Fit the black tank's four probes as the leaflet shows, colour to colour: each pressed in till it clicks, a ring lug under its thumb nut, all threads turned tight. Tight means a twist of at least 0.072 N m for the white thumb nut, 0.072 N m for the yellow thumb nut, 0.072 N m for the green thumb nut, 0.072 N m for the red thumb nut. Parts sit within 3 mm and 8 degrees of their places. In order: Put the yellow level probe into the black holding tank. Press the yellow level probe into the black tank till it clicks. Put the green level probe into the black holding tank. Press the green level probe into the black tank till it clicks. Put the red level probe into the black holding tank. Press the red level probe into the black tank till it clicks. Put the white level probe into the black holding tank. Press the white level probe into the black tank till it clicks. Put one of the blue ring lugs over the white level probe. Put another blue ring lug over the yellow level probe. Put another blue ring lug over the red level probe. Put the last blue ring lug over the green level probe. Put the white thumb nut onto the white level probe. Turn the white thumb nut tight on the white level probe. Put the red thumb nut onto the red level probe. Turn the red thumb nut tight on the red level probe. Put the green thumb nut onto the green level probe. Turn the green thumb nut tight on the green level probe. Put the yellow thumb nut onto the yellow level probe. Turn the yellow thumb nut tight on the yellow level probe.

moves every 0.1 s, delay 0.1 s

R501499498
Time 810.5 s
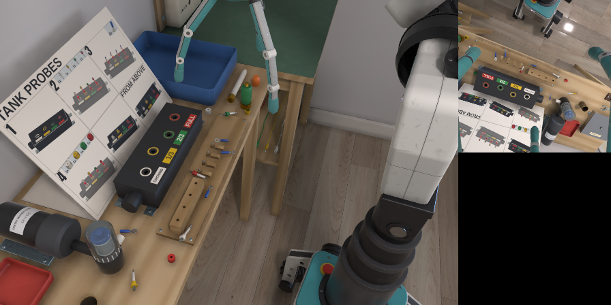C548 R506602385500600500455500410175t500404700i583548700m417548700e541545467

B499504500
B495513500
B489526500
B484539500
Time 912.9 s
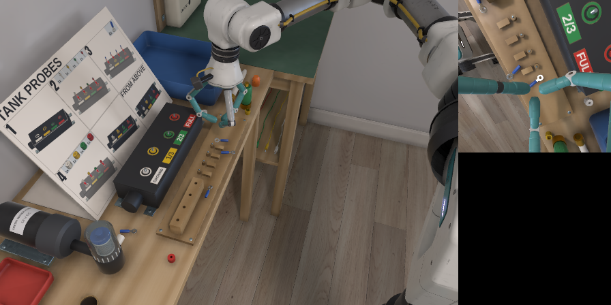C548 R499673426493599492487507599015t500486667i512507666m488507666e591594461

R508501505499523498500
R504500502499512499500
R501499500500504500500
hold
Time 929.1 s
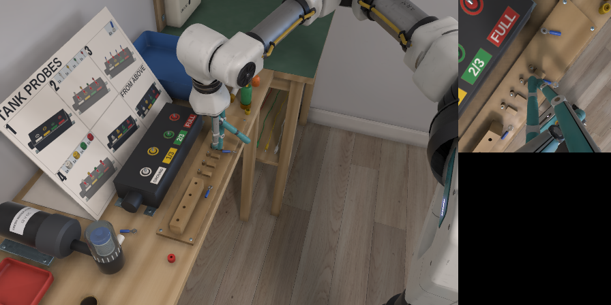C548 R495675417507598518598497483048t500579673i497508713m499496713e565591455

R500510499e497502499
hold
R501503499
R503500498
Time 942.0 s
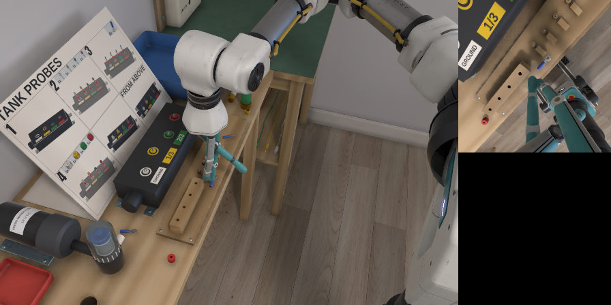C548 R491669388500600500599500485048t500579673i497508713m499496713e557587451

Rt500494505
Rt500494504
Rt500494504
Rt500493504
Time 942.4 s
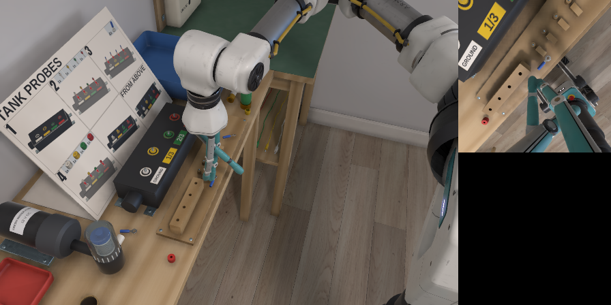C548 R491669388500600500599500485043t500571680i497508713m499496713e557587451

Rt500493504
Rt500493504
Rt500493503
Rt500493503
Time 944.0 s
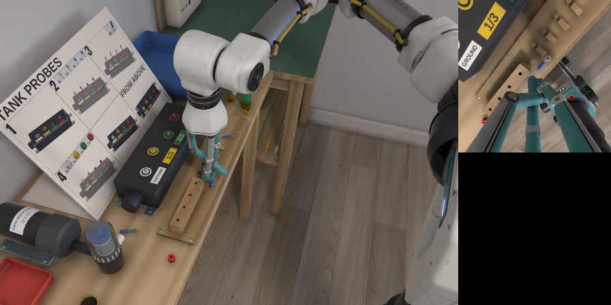C548 R491669388500600500599500485018t500535689i498507713m499496712e557587451

Rt500504494
Rt500505493
Rt500506492
Rt500506492
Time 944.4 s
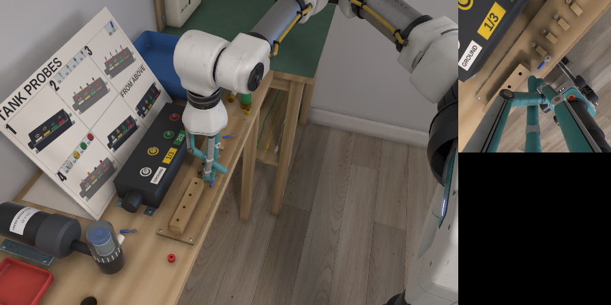C548 R491669388500600500599500485021t500539681i498508713m499496712e557587451

Rt500506492
Rt500505491
Rt500504492
R500498498500502500500t500504492
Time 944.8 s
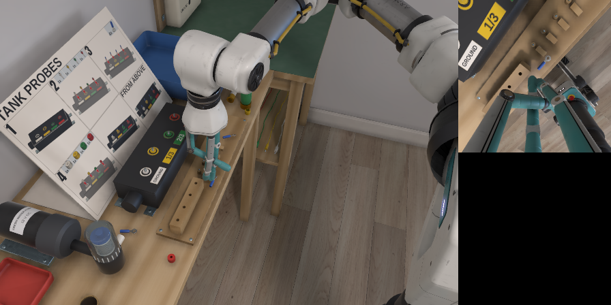C548 R491669388500600500599500485026t500547670i498508713m499496712e557587451

R496495495500511501500t500504491
R490491491500523502500t500504491e493492495
R481489486499539504500t500503491
R474488483499551505500
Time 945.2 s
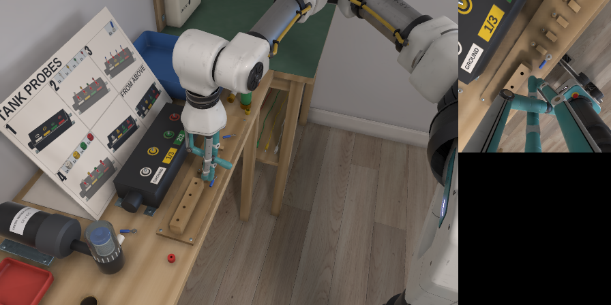C548 R489667387499600500596501471030t500552658i498508713m499496712e555585449

R469489481498559505500
R468490481496563505500e480493486
R471492482495565506500
R475494484494567506500
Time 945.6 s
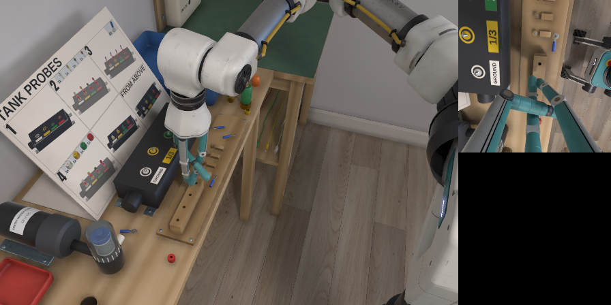C548 R479664381493600500558504419031t500553654i498508713m499496712e548583445

R478496485493568506500
R478497486491569506500e490500493
R478498486490568506500
R478498486489568506500
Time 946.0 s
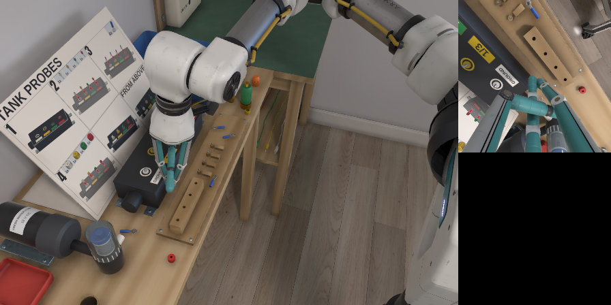C548 R471663377487599500486498401031t500553654i498508713m499496712e544583442

R478499486488568506500
R478499486487568506500e489505492
R478499486486568506500
R478499486485567506500
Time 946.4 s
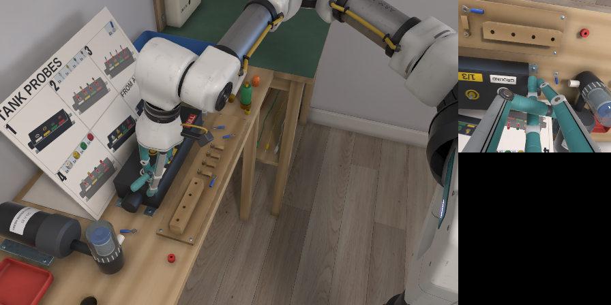C548 R463663373480598500422484439031t500553654i498508713m499496712e540584439

R478500486483567506500
R479502487482567506500e490514494
R480504487481567506500e491516495
R481507488480567506500e491517494
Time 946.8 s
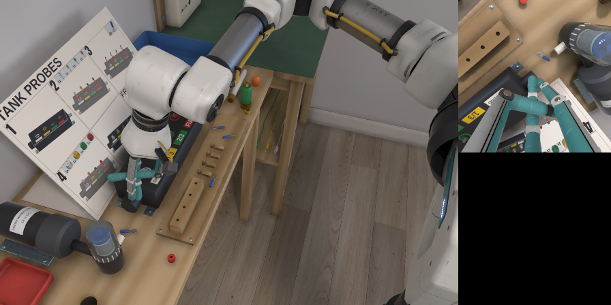C548 R455663368473596500404473512031t500553654i498508713m499496712e536588436

R482511488479566505500e492522495
R483515489478565505500e493526496
R486519490478562505500e495531497
R487521491479557505500e496533497
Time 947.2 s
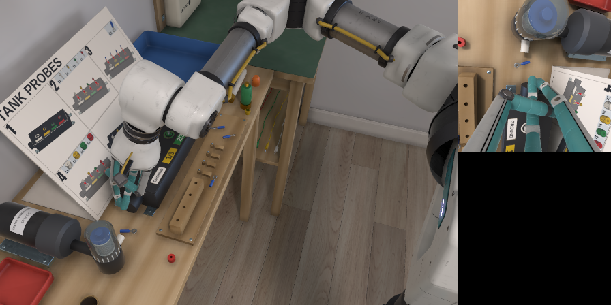C548 R449667365468595499441480578031t500553654i498508713m499496712e533595434

R490522491484542504500e496529496
R493523490490526503500
R495523491495513502500
R496522492497507501500
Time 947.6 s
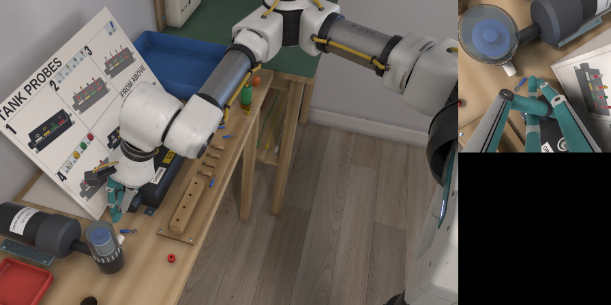C548 R445674362463593499482494598031t500553654i498508713m499496712e531604432

R497517494499504501500
R499513496
R500507498
hold
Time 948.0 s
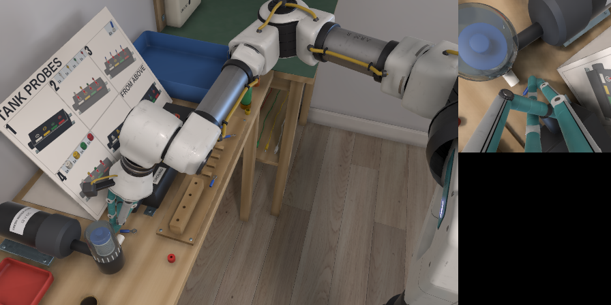C548 R444680361463593499487496599031t500553654i498508713m499496712e531607431

R503501499
R505500499
R508500499
R509499499
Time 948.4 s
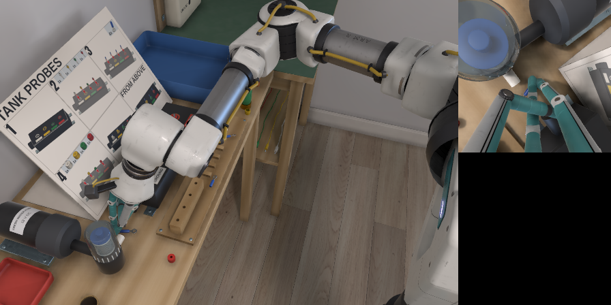C548 R445681361463593499487496599031t500553654i498508713m499496712e531608432

R510499498500499500500
R511499498
R512499497500499500500
R512499498500499500500e506498506
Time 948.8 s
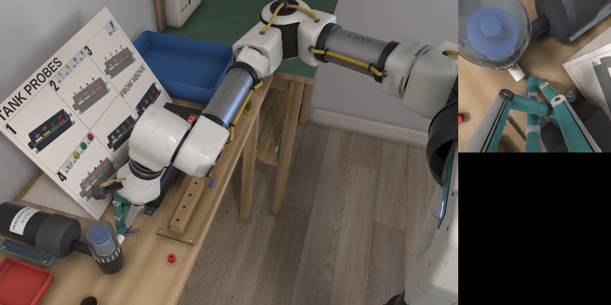C548 R448681361462593499486496599031t500553654i498508713m499496712e533608433

R512499497500498500500
R512499498
R512499497
R511499498500499500500
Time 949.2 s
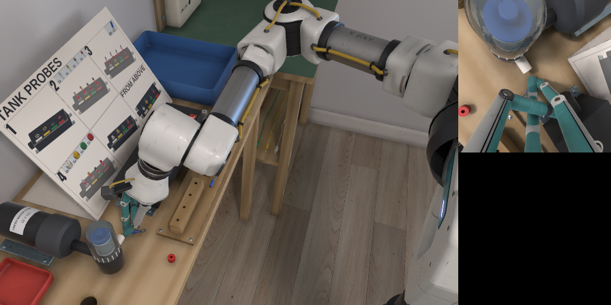C548 R452681360462593498485496599031t500553654i498508713m499496712e534608435

R508499498
hold
R501494499
R498489499
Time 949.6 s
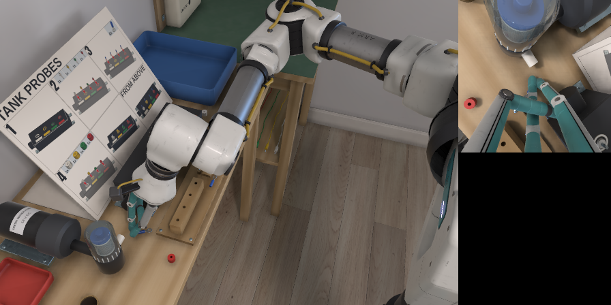C548 R454681360462593498484496599031t500553654i498508713m499496712e535608436

R497479499
R498473499
R498470499e499481501
R498470499
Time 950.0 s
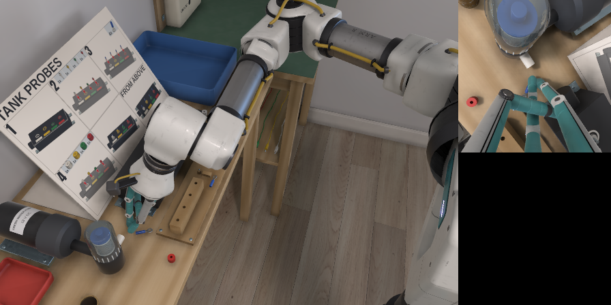C548 R454675360462593498484496599031t500553654i498508713m499496712e535604436

R499479499
hold
hold
hold
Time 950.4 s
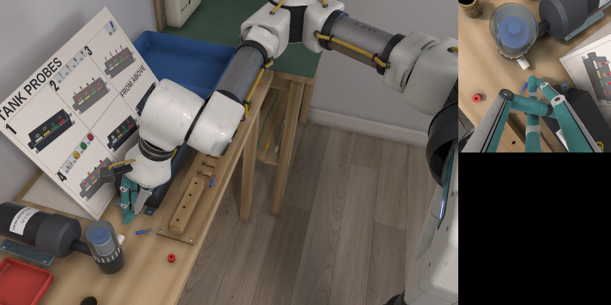C548 R453669360462593498484496599031t500553654i498508713m499496712e534600436

hold
R500499499501500496500
R499498499501500491500
R498498499501500484500
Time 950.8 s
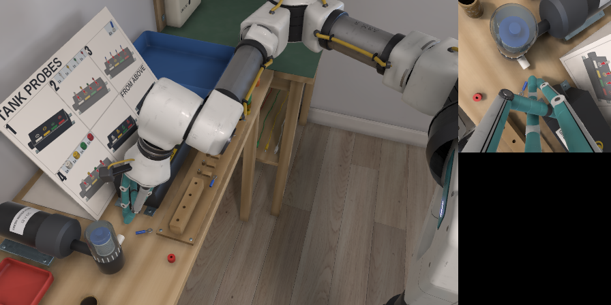C548 R453669360466594498484496599031t500553654i498508713m499496712e533600434

R499498499502500480500
R499498498502500478500
R499497498501500479500
R500498498501500483500
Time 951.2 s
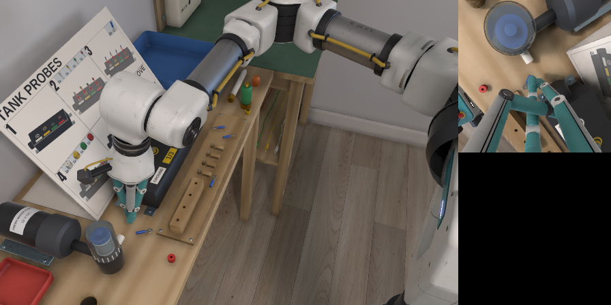C548 R454669360488599500483498599031t500553654i498508713m499496712e526596427

R500498499501500487500
R501498499501500492500
hold
R501499499
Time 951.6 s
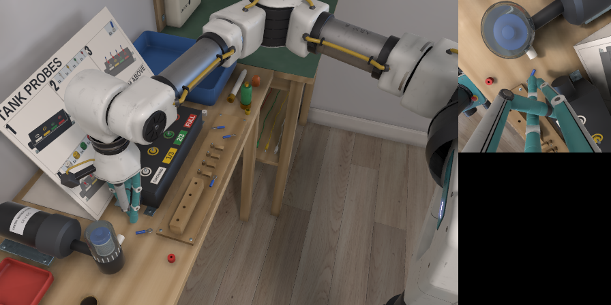C548 R455668361500600500483500599031t500553654i498508713m499496712e523595422

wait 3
Rt500500501i499498500m500503500
Rt500485518i512504502m488510502
Rt500449542i541518501m460527501
Rt500387548i562529495m439539496
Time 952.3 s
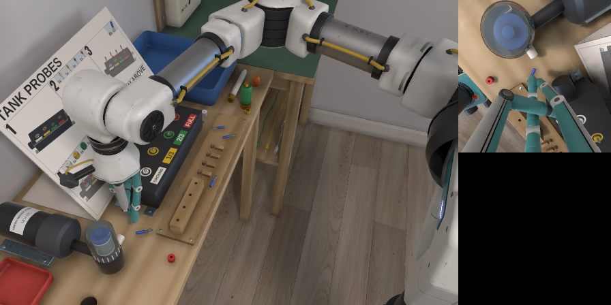C548 R455669361500600500483500599028t500545666i504510714m494501713e523595422

Rt500382527i569534486m433540486
Rt500417504i550525485m452528485
Rt500457492
hold
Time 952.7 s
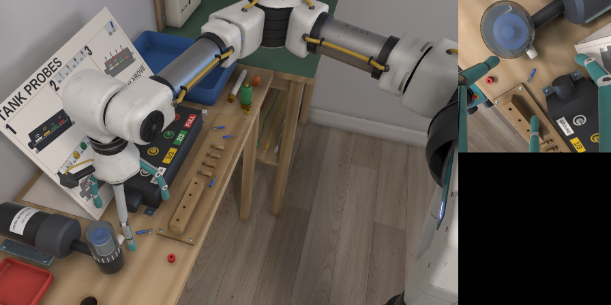C548 R455669361500600500483500599163t500418703i578546702m422545702e523595422

hold
R500491499500498500500t500501499i498499500m503499500
R500483499500496500500t500509500i493496500m508496500e501491500
R501472499500494500500t500512500i490494500m511494500e501484499
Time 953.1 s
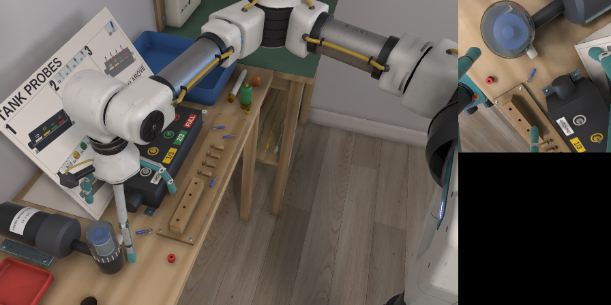C548 R455668361500600500482500598175t500406699i582547700m419547699e523594422

R501468499500491500500t500512500i490494500m510494500
R502472499500483500500t500512500i490494500m510494500
R501481499500474500500t500512500i490494500m510494500
R501490500500466500500t500512500i490494500m510494500
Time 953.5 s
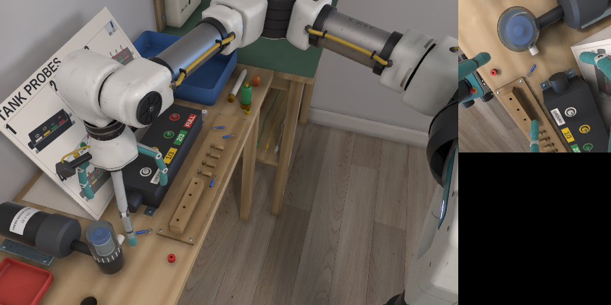C548 R455659361500600500470500595143t500423700i568539700m433539700e524589422

R501495499500461500500t500512500i490494500m510494500
R501498499500459500500t500512500i490494500m510494500
R501499499500458499500t500512500i490494500m510494500e500502500
R501499499501458499500t500512500i490494500m510494500
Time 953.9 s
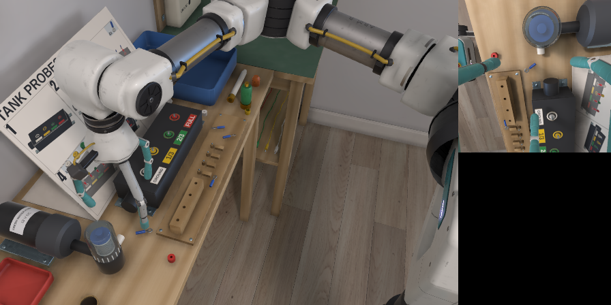C548 R455657361500600500433500574112t500439700i555532700m446532699e524590422

R501499499501457500500t500512500i490494500m510494500
R502499499500457500500t500512500i490494500m510494500
R502499500500458500500t500512493i490494500m510494499
R501499500500458500500t500512482i490494492m510494489
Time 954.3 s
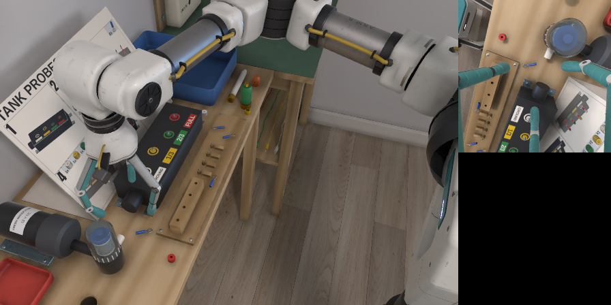C548 R455657361500600500406500534083t500454699i543524700m458524699e524591422

R501499499500458500500t500512472i489494482m510494480
R501499499500458500500t500511476i490494472m510494471e500502501
R501499499500458500500t500511486i491495476m509495479
R501499499500458500500t500510496i492495486m509495489
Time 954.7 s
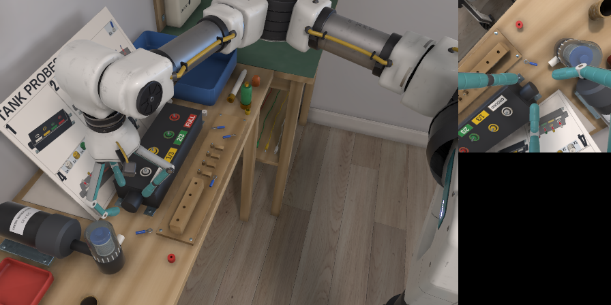C548 R456657361500600500401500488048t500471670i527515676m473515674e524592423

R501501499500459500500t500510499i491495495m508495497
R501508499500464500500t500505500i491495499m505497499
R502517500500471500500t500505500i495498500m505497500
R502528500500480500500i496498500m505498500e501515502
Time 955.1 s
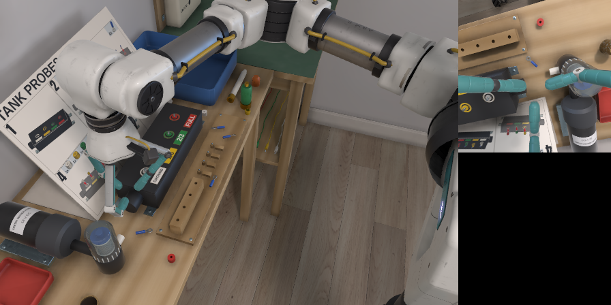C548 R456658361500600500416500446026t500481668i517510667m482510668e524594423

R502536500501487500500t500506497i495497497m507497497
R501537499501492500500t500501500i498499500m502499500
R501534499500495500500
R500528499500497500500
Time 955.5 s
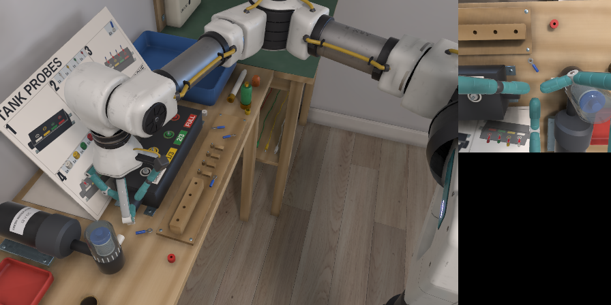C548 R456670362501600500425501434017t500486667i513508666m487508667e524600423

R500521499500498501500t500499500
R501513499
hold
hold
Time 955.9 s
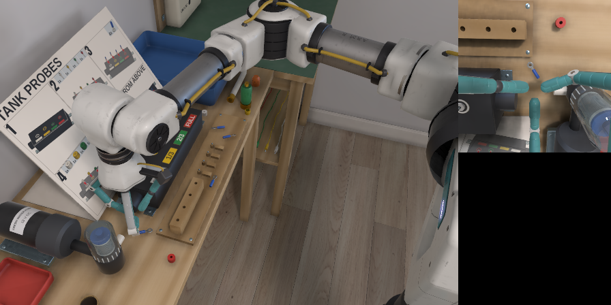C548 R456677362500600500427500432019t500484667i514508667m486508668e524603424

R500500499500500500500
hold
hold
R500513499500499500500
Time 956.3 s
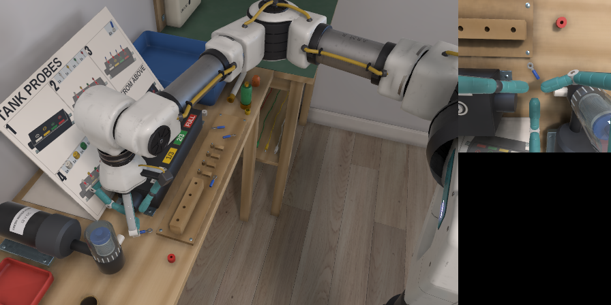C548 R456677362500600500427500432019t500484667i514508667m486508668e524604424

R500526499
R501536499
R501535499500499500500e500517498
R501528498
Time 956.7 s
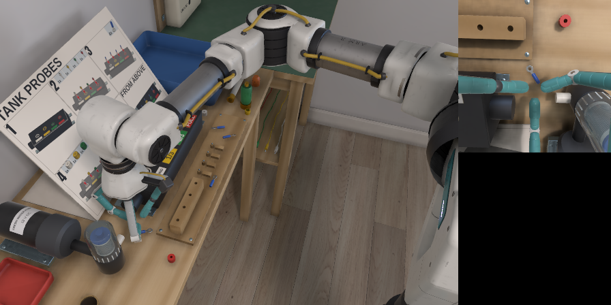C548 R456685362500600500427500431019t500484667i514508667m486508668e524609423

R501521498
R500513498
R501506499
hold
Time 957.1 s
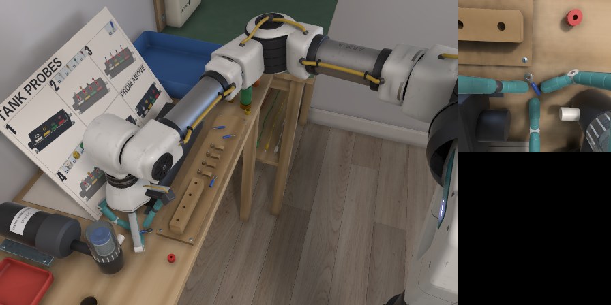C548 R456692361500600500428500431019t500484667i514508667m486508668e524611423

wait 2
R500499499
Rt500505500i496497500m504497500
hold
Ri496497500m505497500
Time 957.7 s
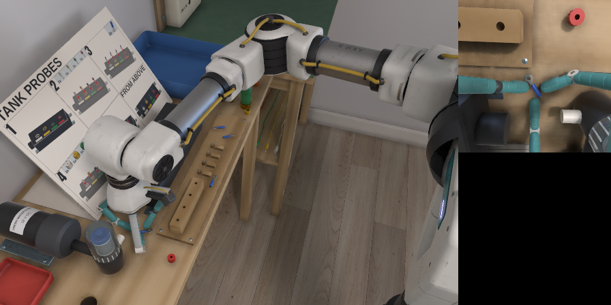C548 R456692362500600500428500431014t500487667i512507668m488507668e524611423

Rt500505500i496498500m505498500
Ri496498500m505498500
Rt500505500i499500500m505498500
Rt500505500i500500499m505497499
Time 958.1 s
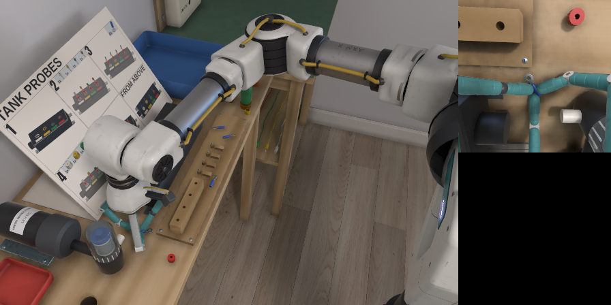C548 R456692362500600500428500431005t500492667i509505668m492504668e524611423

Rt500505500m505498499
Rt500501498i495497497m503499497
Rt500501497i493496497m504498496
R501498499t500501498i494497498m503498497
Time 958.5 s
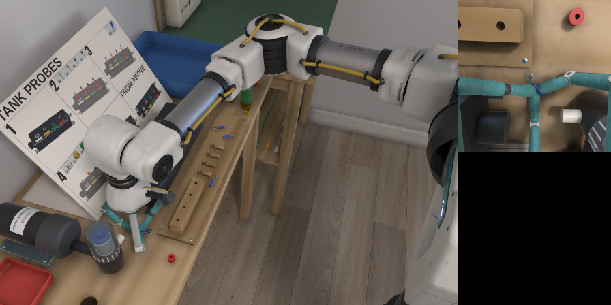C548 R456692362500600500428500431003t500495667i510506668m494503668e524611423

R500495499t500501499
R500491499
R500487499t500502499
R501484499
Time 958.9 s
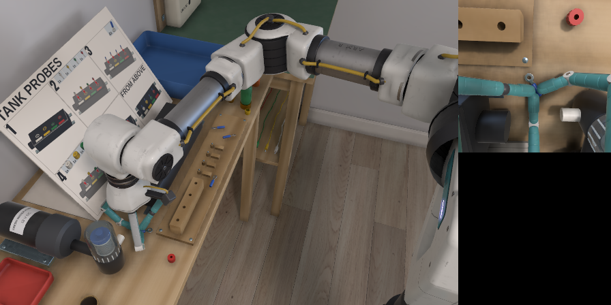C548 R456691362500600500428500431003t500494666i509505668m494502668e524610423

R501481499
R501483498
R500488499m504499497
Ri495497497
